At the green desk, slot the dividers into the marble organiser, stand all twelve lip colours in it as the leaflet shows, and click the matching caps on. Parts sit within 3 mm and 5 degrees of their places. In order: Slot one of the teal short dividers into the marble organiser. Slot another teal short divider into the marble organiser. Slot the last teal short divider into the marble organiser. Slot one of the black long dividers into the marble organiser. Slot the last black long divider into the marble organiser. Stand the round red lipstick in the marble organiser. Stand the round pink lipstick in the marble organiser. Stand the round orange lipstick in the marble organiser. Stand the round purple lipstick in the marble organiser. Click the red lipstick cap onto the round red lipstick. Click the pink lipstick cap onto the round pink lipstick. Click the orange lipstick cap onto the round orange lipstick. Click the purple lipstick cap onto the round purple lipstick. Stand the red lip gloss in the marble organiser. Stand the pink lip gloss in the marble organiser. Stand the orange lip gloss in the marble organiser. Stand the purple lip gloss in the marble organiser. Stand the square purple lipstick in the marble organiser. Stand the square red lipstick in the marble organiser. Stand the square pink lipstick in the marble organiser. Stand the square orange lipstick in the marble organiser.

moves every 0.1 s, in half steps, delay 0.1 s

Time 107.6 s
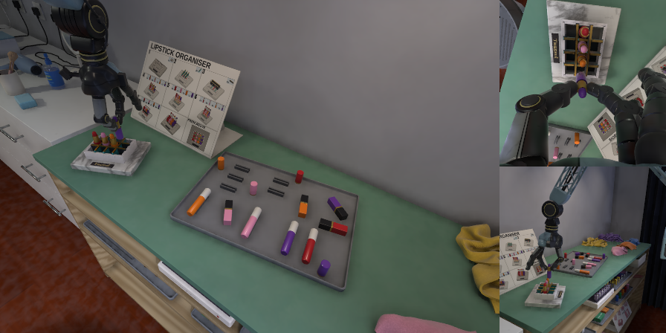C540 R408604419500600505508495600011t500480675i530595676m500515678r470596676e395439352

R502528500500500500500
R499526498
R498526500
R502528500
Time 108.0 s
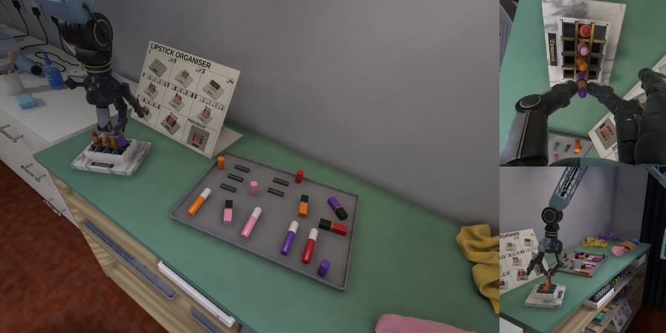C540 R409611419500600505508495600011t500480675i530595676m500515678r470596676e397443355

R500532498
R500532500
R500526502
R500514500
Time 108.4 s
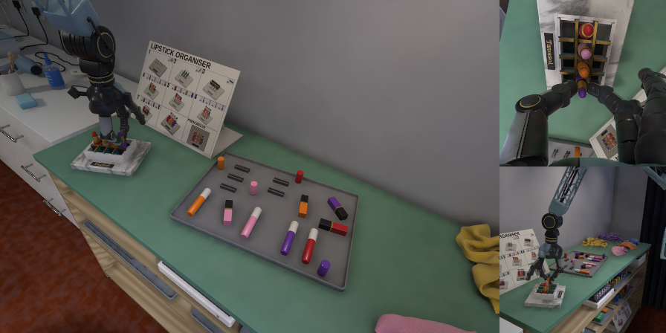C540 R409617419500600505508495600011t500480675i530595676m500515678r470596676e397448359

hold
R500500498
hold
Rt500507497m500490496r500499500
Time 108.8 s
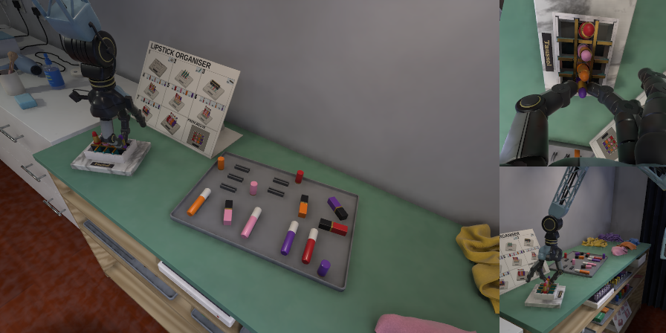C540 R409619419500600505508495600011t500481675i530595676m500515678r470596676e398449360

Rt500502499m500497499
Rt500499500m500501500r500501500
Rr500501500
Rt500499500
Rt500499500m500501500
Rt500496500m500503500
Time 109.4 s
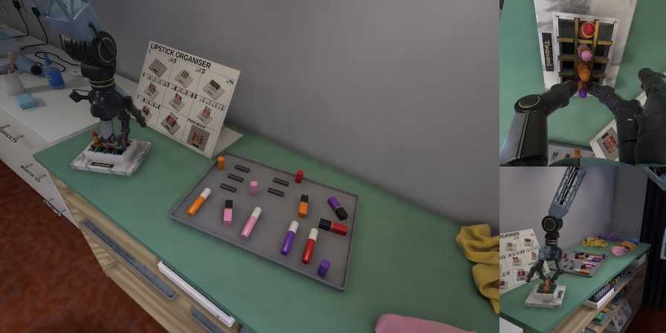C540 R409619419500600505508495600015t500479675i530595676m500517678r470596676e398449360

Rt500493500i500510495m500508500r500509495
Rt500494500i500519489m500507500r500516491
Rt500497500i500520488m500504500r500516490
R500496500i500518488r500515489
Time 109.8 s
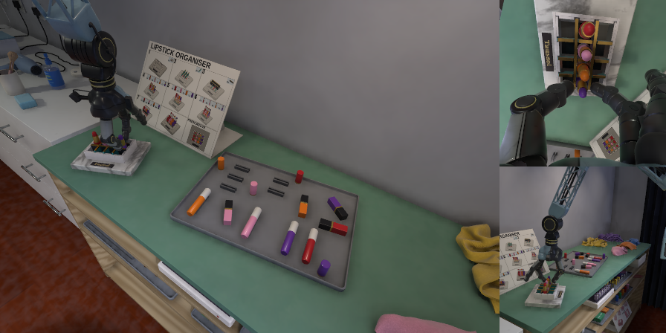C540 R409619419500600505508495600027t500473676i530608669m500524678r470608670e398449360

R500482500t500501500i500511492r500513490
R502464499i500508494r500511492
R516448492500498500500
R536440486500496500500r500502498
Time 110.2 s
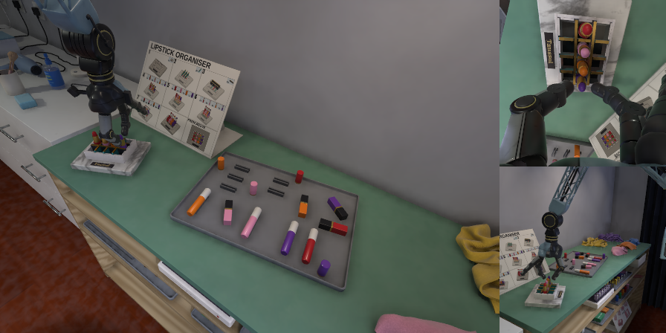C540 R409614419500600505508495600027t500474676i530623658m500524678r470624658e397446358

R565450477500494500500i500501499r500501499
R590466470498494500500r500503497e553476468
R602480471498492500500e562488474
R604488472500492500500e567494477
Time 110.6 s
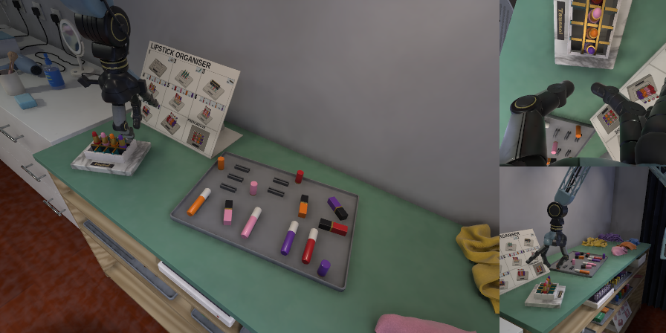C540 R425604413500600505504495600027t500474676i530624657m500524678r470622659e405439350

R604494472500490500500e569500480
R603498476500490500500
R604502478500490500500
R606502481500490500500
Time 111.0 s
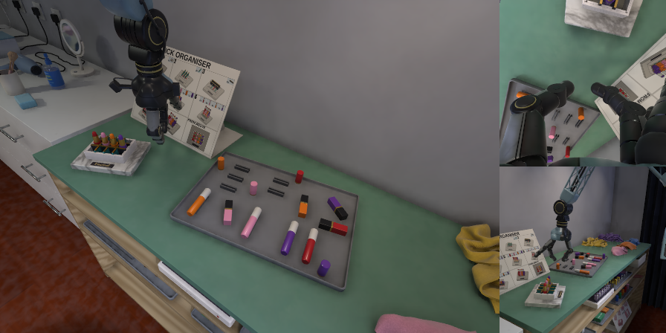C540 R447603408499600506496494600027t500474676i530625657m500524678r470622659e420438345

R606502481498488500500
R603504482498488500500
R605506484500490500500
R607506485500488500500
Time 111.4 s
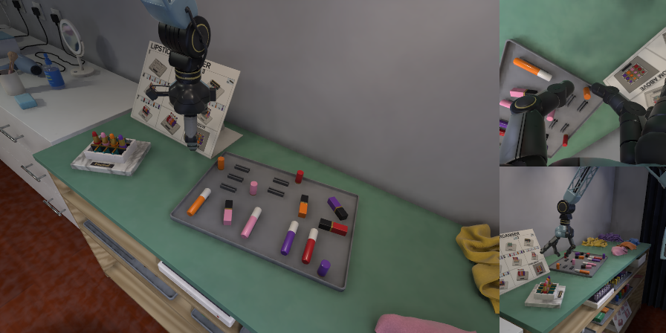C540 R470604404499600504487495599027t500474676i530625657m500524678r470622659e436441340

R606506487502488499500
R606508489502488499500
R605508491500488500500
R605510493500490500500
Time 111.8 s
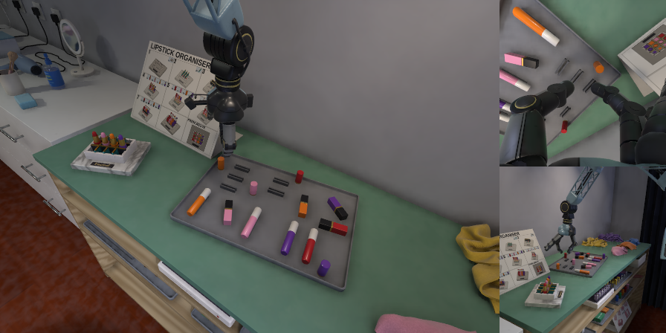C540 R493606401498600505477495597027t500474676i530625657m500524678r470622659e451447336

R604512495500490498500
R604512497500490498500
R605512499500490498500
R605516499502490499500
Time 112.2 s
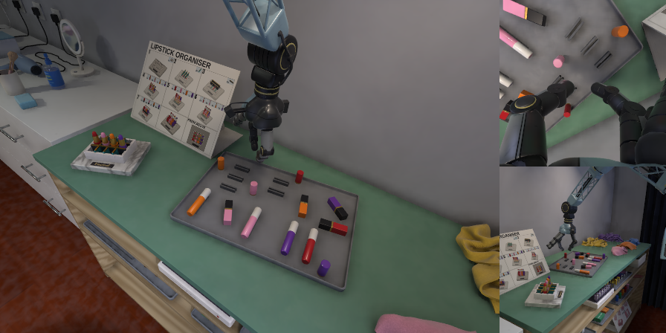C540 R516608400498600504470495595027t500474676i530625657m500524678r470622659e464457333

R605520501502492499500
R602524504500492498500
R593530508500492500500
R580536509500494498500
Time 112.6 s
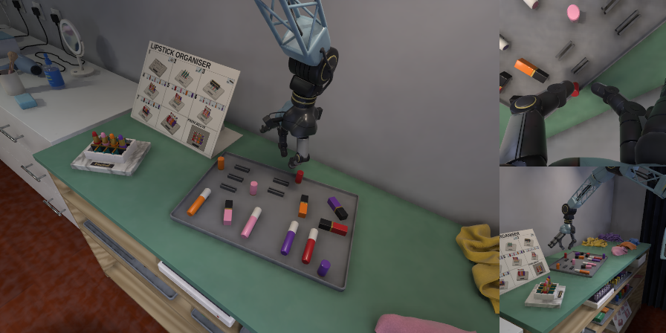C540 R539613401497600504463495593027t500474676i530625657m500524678r470622659e476471331

R554536507
R526530504502498499500
R508516502
R502506499500500498500
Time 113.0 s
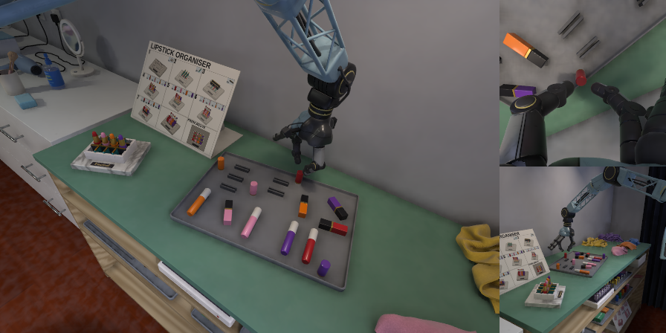C540 R549620402497600505461495592027t500474676i530625657m500524678r470622659e482486331

hold
hold
R495510497502500499500
R491520494504500499500
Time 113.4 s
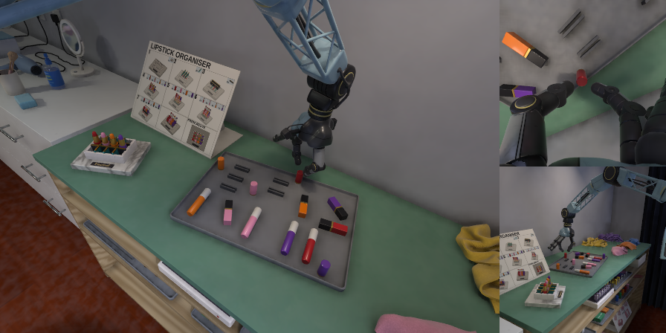C540 R549621402498600505461495592027t500474676i530625657m500524678r470622659e482486331

R493526496
R498524500502500500500
R500516500
hold
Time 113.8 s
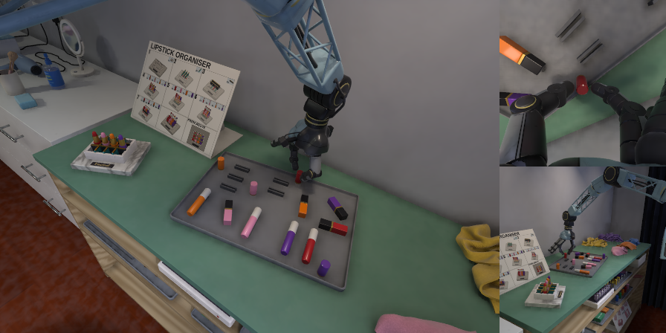C540 R548626401498600507461493592027t500474676i530625657m500524678r470622659e483487331

hold
hold
Rt500501500m500498500r500502498
Rt500504500m500495500
Rm500495500
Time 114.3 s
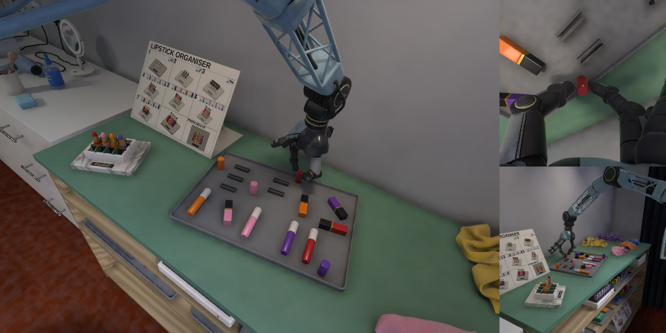C540 R548626401498600507461493592026t500474675i530625657m500523678r470622659e484488331

Rt500504500m500495500
Rt500504500m500495500
Rt500504501m500498500
Rt500507498i500497503m500487495r500502498
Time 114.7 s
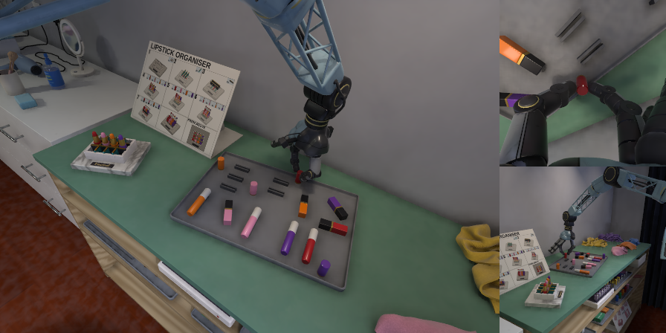C540 R548626401498600507461493592017t500478676i530625657m500519679r470621660e484488331

Rt500515494i500493506m500474488r500498502
R500496500t500521489i500493506m500465481r500494505
R500482500t500521490i500492506r500492506
R496464501t500522490i500492506m500466483r500492506e487472501
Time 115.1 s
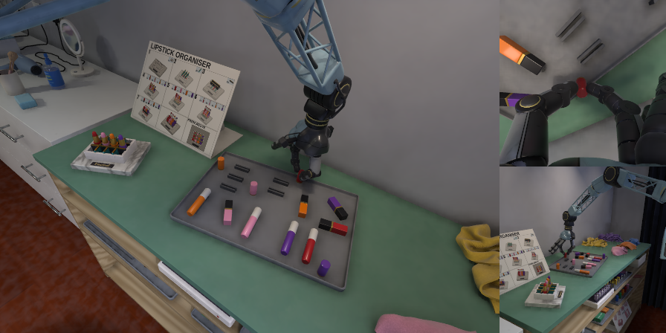C540 R548625401498600507461493592000t500486673i530618662m500504672r470618663e484488330

R474450498500498500500t500519491i500492506m500475486r500494505
R448450495t500494503i500510492m500510506r500512490
R460466496t500497503m500506505
R484490498t500499503m500504505
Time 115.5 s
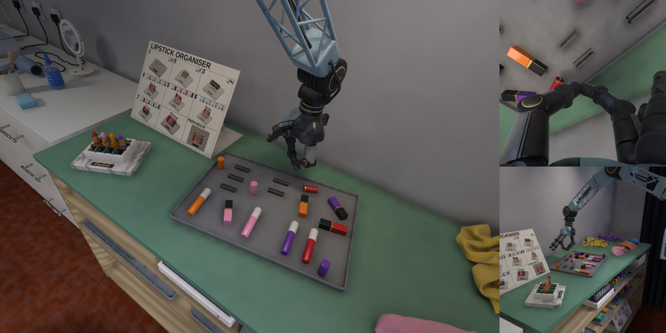C540 R541615401498600507460493591000t500485674i530618663m500506675r470617664e479477330

Rt500502501m500499502
R502502500t500504501m500497501
Rt500505500
Rt500505500
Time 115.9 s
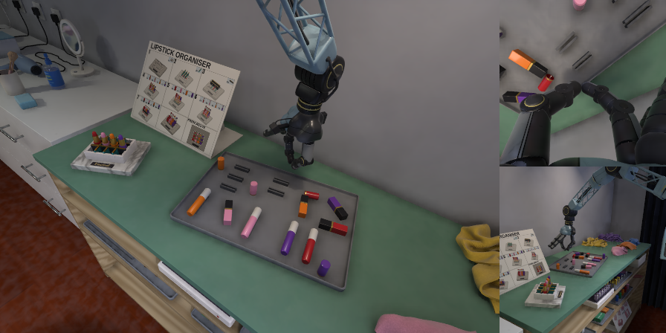C540 R541615400498600507460493591000t500486676i530624657m500508679r470622659e478475330

Rt500504498m500493497r500502498
Rt500511495i500495504m500482491r500497502
Rt500505498i500491508m500491496r500489509
Rt500502499m500495498r500492506
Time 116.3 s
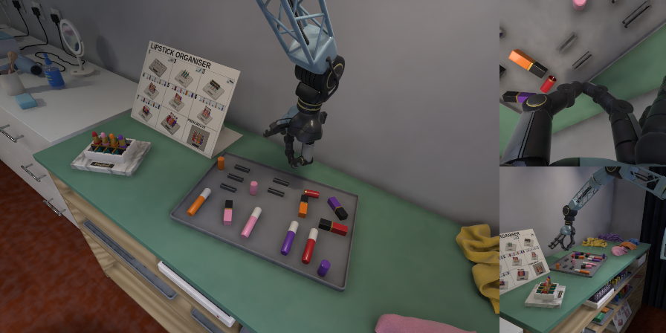C540 R541615400498600507460493591000t500488676i530621660m500507678r470618662e479475330

Ri500492506m500496498r500498501
Rt500502499i500497502m500496498r500504497
R500498498500506500500t500499499i500500499m500499498r500509493
R503498497500514500500t500492500i500507495m500508500r500508494
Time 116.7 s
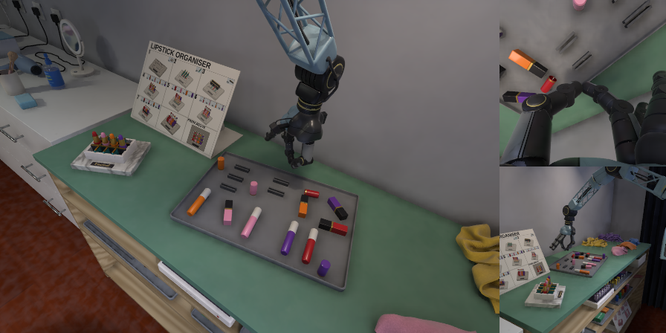C540 R541615400498600507460493592000t500488676i530613666m500507678r470611668e479475330

R507498496500526502500t500487500i500510492m500516500r500505496
R510502492497538503500t500487500i500509493m500516500r500505496
R511504490497548503500t500491500m500511500r500505496
R510504492497554503500i500504496r500505496
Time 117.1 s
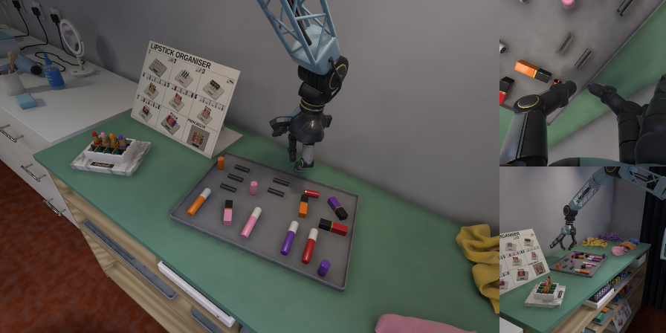C540 R543615399498600506483494598023t500476676i530622660m500522678r470617664e478475331

R511504490497556503500r500505496
R511504490498556501500t500500501r500505495
R510504492498556501500t500501500i500504496
R508502494497556503500t500501500i500503497r500504496
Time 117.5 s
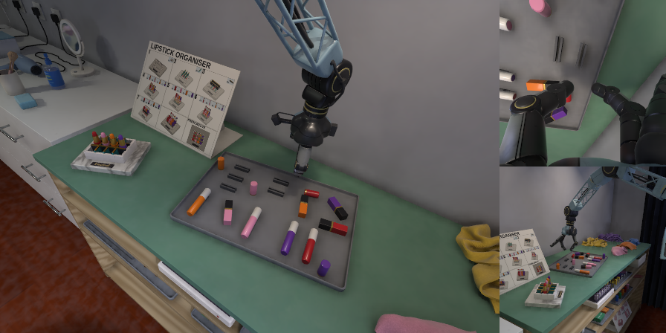C540 R545616397498600505526496596028t500473676i530621660m500525678r470621660e476476334

R508504492497556503500m500499500r500503497
R510504492498556501500r500503497
R508506492498556501500
R508506494498556501500i500503497r500503497
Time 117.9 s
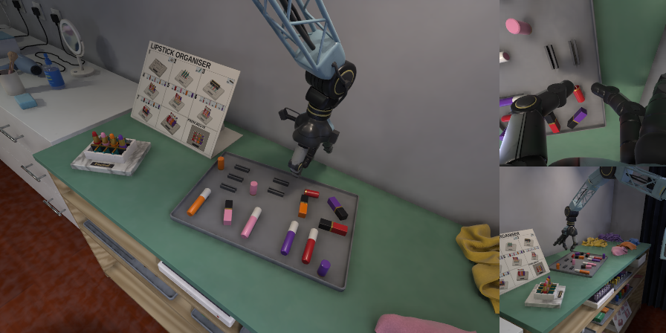C540 R547617395498600504564498576027t500474676i530621661m500524678r470619662e473478338

R508506494498556501500r500506495
R508504494498556501500
R508502494498556501500i500503497r500505496
R508502494498556501500r500503497
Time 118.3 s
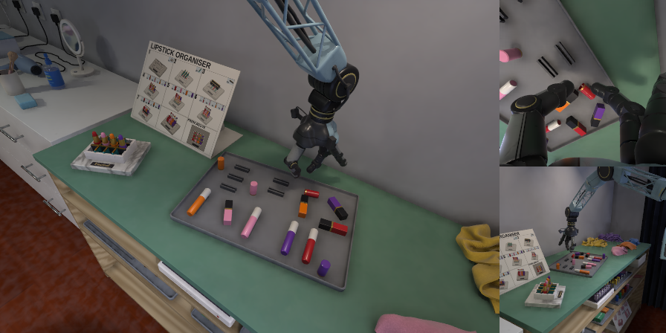C540 R549618394498600503591501542027t500474676i530619662m500524678r470623659e471480342

R508504494498556501500i500503497
R508506494496556499500i500506494
R508506494496556499500
R508504494498556500500
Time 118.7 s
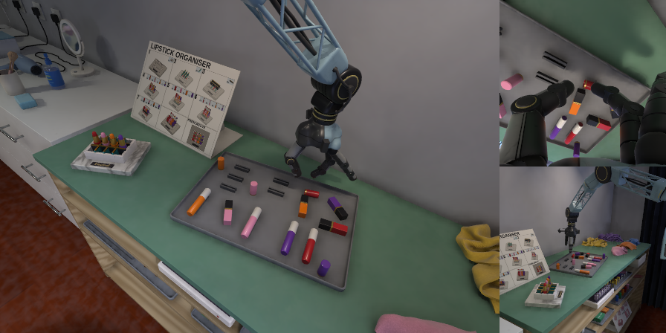C540 R550619392498600501600502499027t500474676i530618663m500524678r470624657e469483345

R510504492498554500500
R510504494498554500500
R508506494498556500500
R508504492498556500500
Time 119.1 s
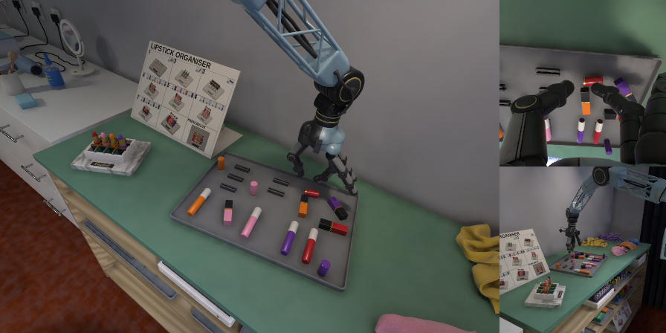C540 R552620391499600500591501458027t500474676i530619662m500524678r470625657e467486348

R508504494498556500500
R508504494498556500500
R508506492496556499500
R510506492496556499500
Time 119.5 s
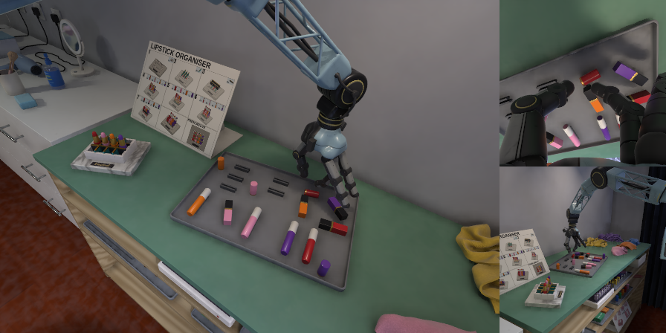C540 R554621389499600499564500423027t500474676i530619662m500524678r470625657e466489351

R510506494498556500500e490522514
R508506492499556498500
R511506490499556498500
R513506491499556498500
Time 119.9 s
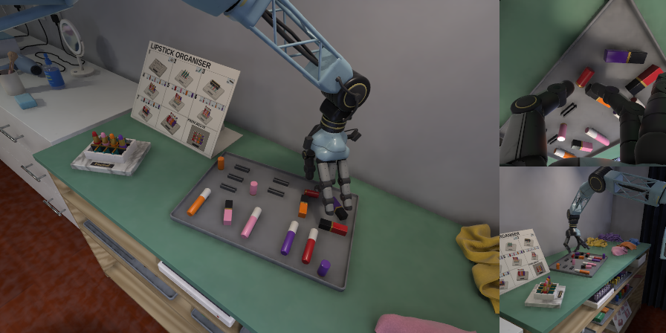C540 R556622388499600497526498403027t500474676i530619662m500524678r470625657e464494354

R511508490498552500500
R508508492498548500500
R508506494499536498500
R505506497499524498500
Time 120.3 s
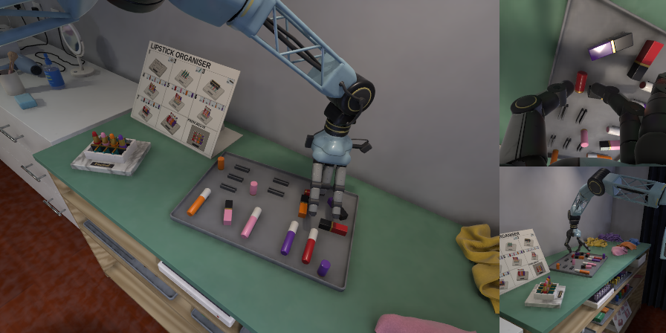C540 R559624386498600496487496401027t500474676i530619662m500524678r470625657e464498355

R502506499498512500500
R500502498500504500500
hold
R500498500
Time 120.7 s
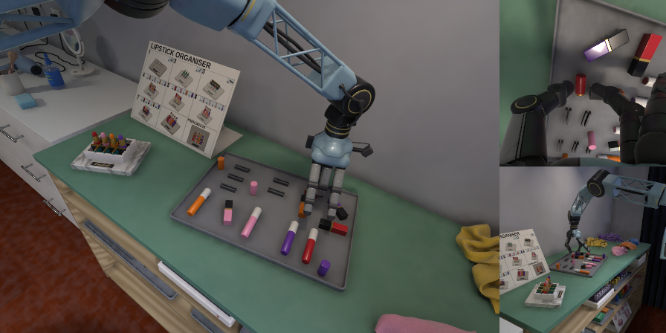C540 R559625385498600496479496402027t500474676i530619662m500524678r470625657e464500355

hold
R502504500498500500500
R502506500498502500500
R501510502
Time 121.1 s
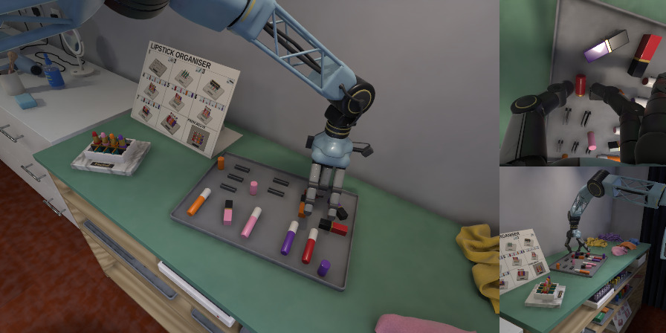C540 R559625385499600495479495402027t500474676i530619662m500524678r470625657e464500356

R501512502498502501500
R502512500
R500512500
R500510500
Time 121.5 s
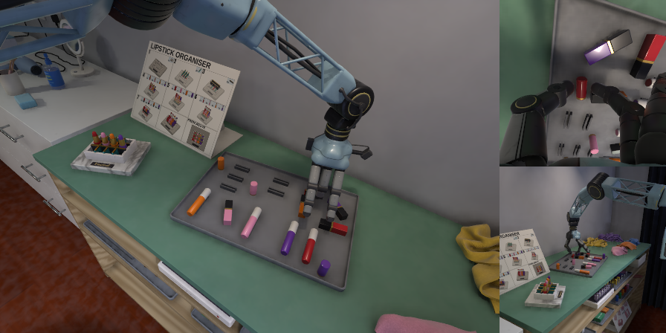C540 R560628386498600494477494403027t500474676i530619662m500524678r470625657e465504356

R500510500
R500510500
R500512500
R500512500
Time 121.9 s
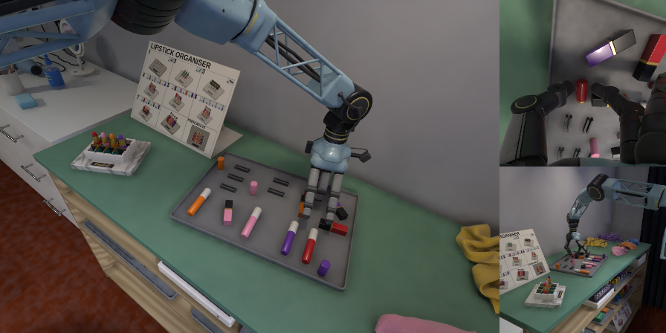C540 R560630386498600494478494403027t500474676i530619662m500524678r470625657e465505355

R500512500
R500510500
R500500500
Rt500499500
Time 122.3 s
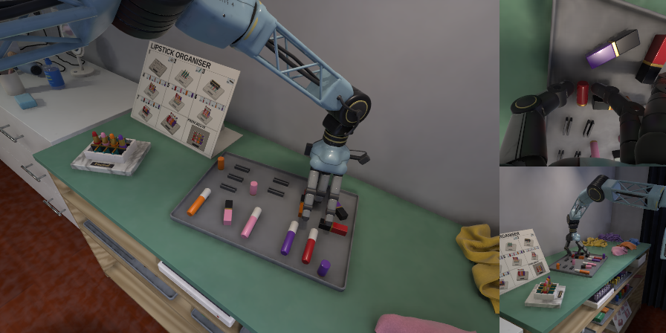C540 R560632386498600494478494403026t500474676i530619662m500524678r470625657e466507355

hold
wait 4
R499500498t500503500m500496500
Rt500504500
Rt500504500m500495500
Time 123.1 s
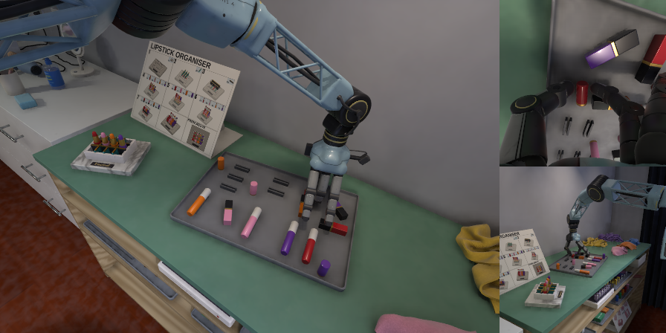C540 R560632386498600494478494403024t500475676i530619662m500522678r470625657e466506355

Rt500504500m500495500
Rt500504500m500495500
Rt500504500m500500501
Rt500506498i500505496m500490496r500498501
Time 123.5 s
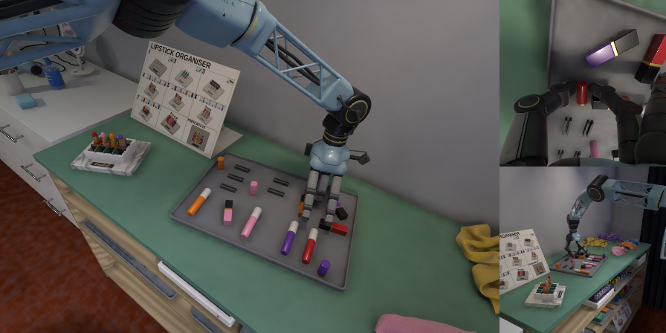C540 R560632386498600494478494403017t500478676i530619662m500518678r470625657e466506355

Rt500514494i500502498m500475488r500493506
R500500500t500523489i500497502m500462479r500493506
Rt500524488i500493505m500463479r500492506
R500486500t500524489i500494505m500463480r500492506
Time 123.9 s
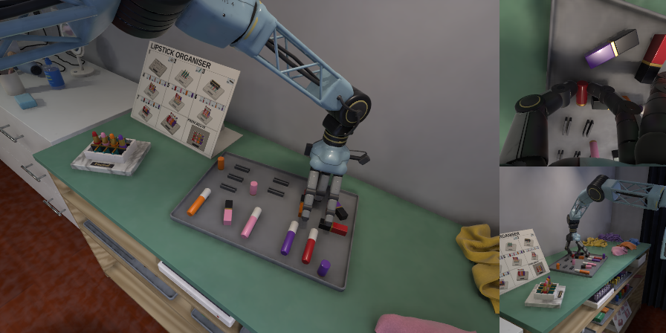C540 R560632386498600494478494403012t500480675i530615665m500516677r470618662e466506355

R498468501502498500500t500524489i500497502r500492506
R472456505503496495500i500499500r500492505
R440454510506494491500i500499501r500492505
R413458518509492488500i500495503r500492505
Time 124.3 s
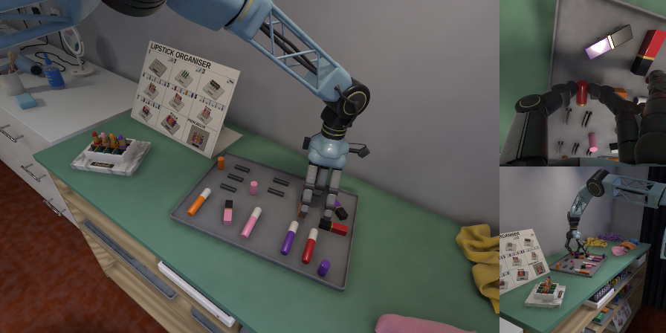C540 R556625386500600496479497402012t500481675i530609670m500516677r470608669e463500356

R401466517510490484500i500494503r500492505
R395472516511488482500i500497502r500491504
R393476517511486480500i500496502r500494503
R395478517511486480500i500496502r500496502
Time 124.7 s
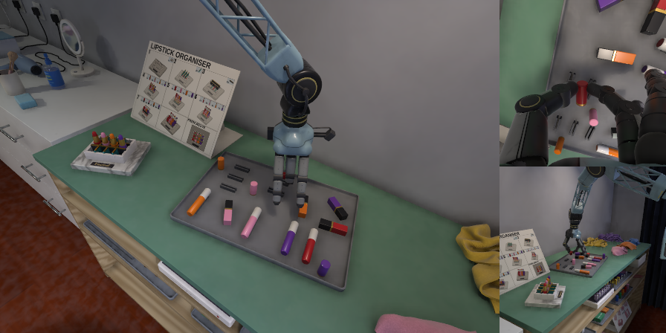C540 R535618390513599506488508401012t500481675i530605672m500516677r470598675e445476360

R397482518512488478500i500498501r500497501
R407484516511488480500i500497501
R419488513509488482500
R430490510508490483500
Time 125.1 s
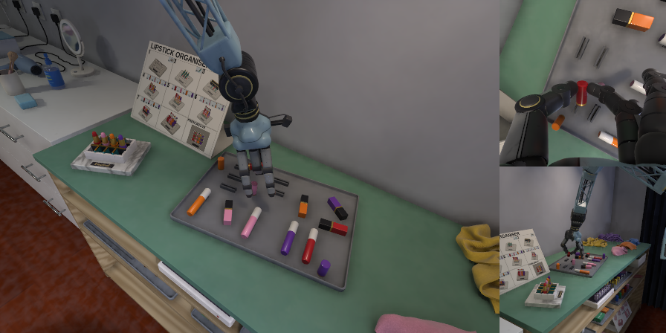C540 R514614394528595517500518402012t500481675i530600674m500516677r470594676e433457355

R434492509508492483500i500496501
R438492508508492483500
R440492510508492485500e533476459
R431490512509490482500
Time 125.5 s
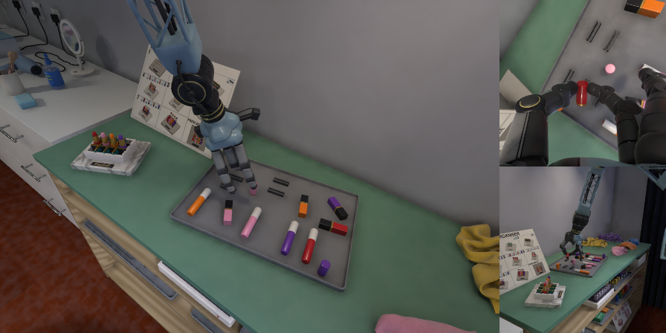C540 R499613396539589524509522403012t500481675i530595676m500516677r470594676e438447344

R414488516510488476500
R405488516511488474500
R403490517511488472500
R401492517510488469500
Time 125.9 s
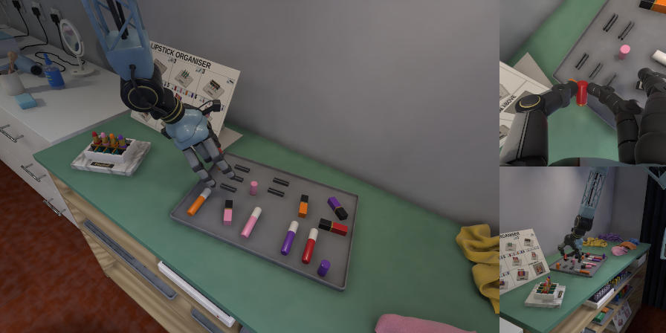C540 R481609400551579534522526406012t500481675i530595676m500516677r470594676e438444342

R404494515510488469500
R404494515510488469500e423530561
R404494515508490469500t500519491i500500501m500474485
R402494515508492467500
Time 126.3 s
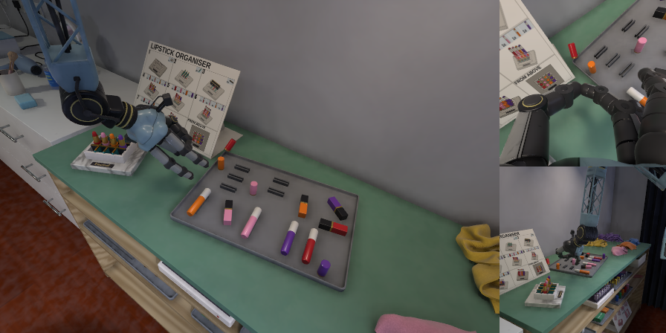C540 R460607404563563545537526411000t500487673i530595676m500504673r470594676e425448352

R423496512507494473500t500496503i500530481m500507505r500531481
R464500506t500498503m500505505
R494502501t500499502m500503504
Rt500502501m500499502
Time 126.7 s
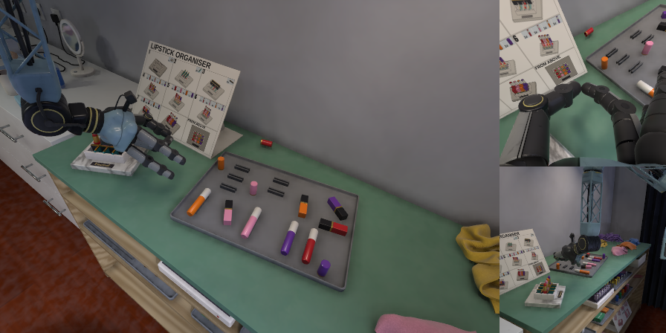C540 R448606406570552549544523413000t500485675i530621660m500509677r470621660e411455362

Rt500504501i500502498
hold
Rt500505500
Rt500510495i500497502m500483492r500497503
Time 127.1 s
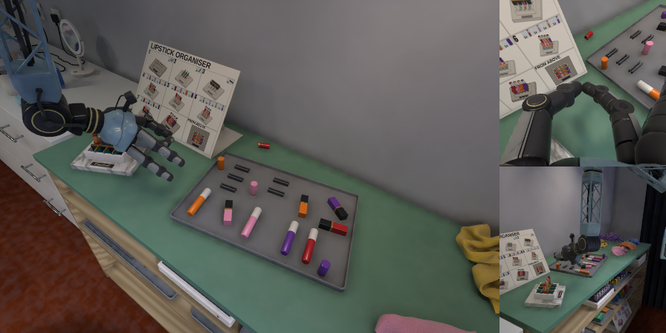C540 R448606406570552549544523413000t500488676i530624657m500508679r470624657e410455362

Rt500510495i500493506r500493506
R510496500501502502500t500504497i500495505m500490495r500494505
R529490501504504509500t500489500i500500501m500508499r500499500
R553488503510510519500t500478500i500504496m500525500r500505496
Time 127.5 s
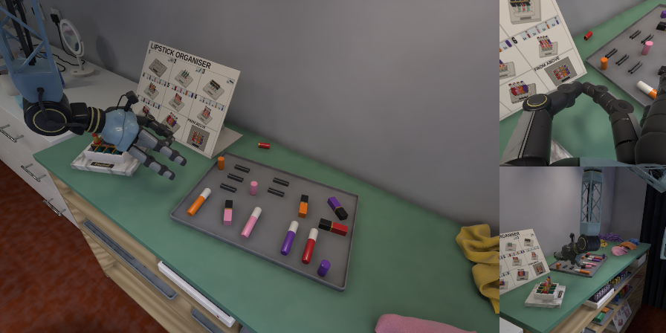C540 R449605406570552549543524413000t500488676i530620661m500507678r470619662e411455362

R573492504514516526500t500477501i500505496m500528501r500506495
R585496506518522535500t500482500
R589500507521526540500
R587500507523528543500m500502500r500502498
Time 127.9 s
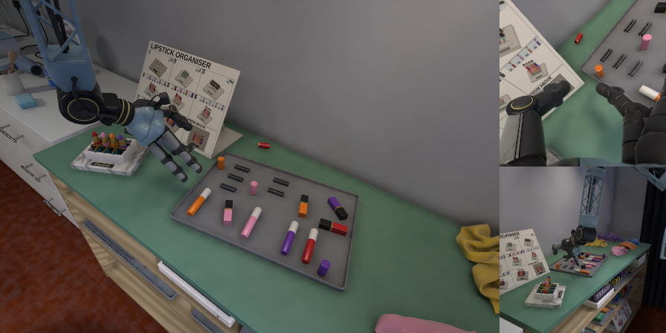C540 R465604407565561546523542412045t500466676i530625657m500534679r470623659e426450353

R584500508521530542500
R580502509519532542500
R576504510519534542500
R574504510517536541500
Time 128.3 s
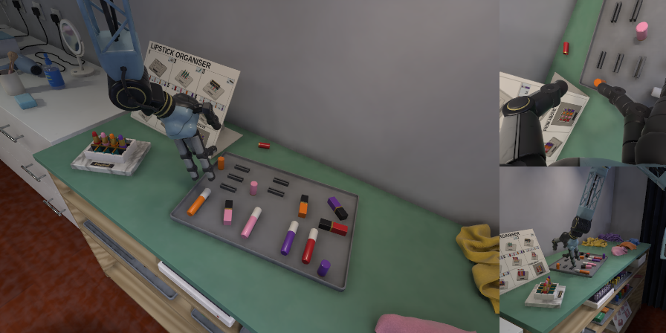C540 R483605409555573541486557419048t500463676i530625657m500535679r470623659e444447341

R571504511515536541500
R571506513515538541500
R571508513513540538500
R553506509509530529500e493506511
